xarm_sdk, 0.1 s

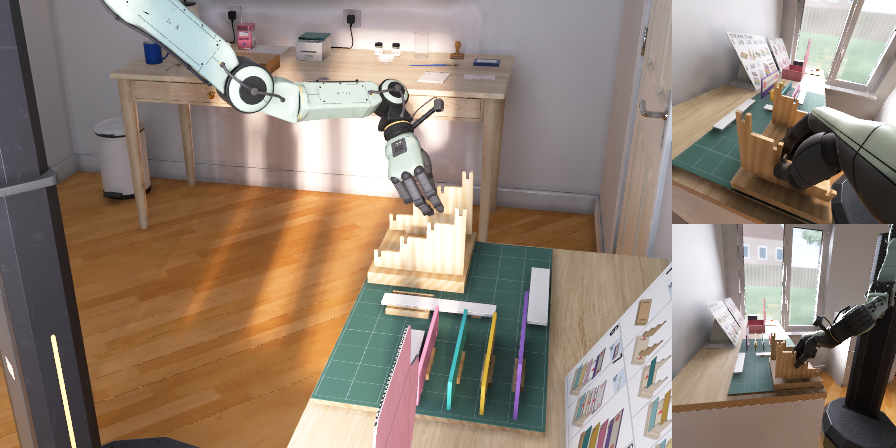R 662 -284 102, 28 -39 -88, -77 -64 4, 1, tips 19 47 148, 31 67 149, 7 67 149, -13 52 67. Base. Camera -421 -1463 793, 52 74 -42, 81 -58 -2
arm.set_servo_cartesian([662.4, -284.4, 101.8, 177.4, -28.2, -48.9])
arm.set_gripper_position(6)
arm.move_thumb(19.2, 46.8, 148.2)
arm.move_index(30.9, 66.9, 149.2)
arm.move_middle(7.4, 66.6, 149.2)
arm.move_ring(-13.4, 51.5, 67.1)
base.move(0.0, 0.0, 0.0)

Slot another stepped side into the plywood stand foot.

arm.set_servo_cartesian([663.7, -286.1, 98.1, 177.5, -26.4, -49.0])
arm.set_gripper_position(0)
arm.move_thumb(20.5, 62.1, 142.6)
arm.move_index(29.5, 60.4, 147.1)
arm.move_middle(7.2, 59.3, 145.8)
arm.move_ring(-13.4, 51.5, 67.0)
base.move(0.1, 0.0, 0.0)
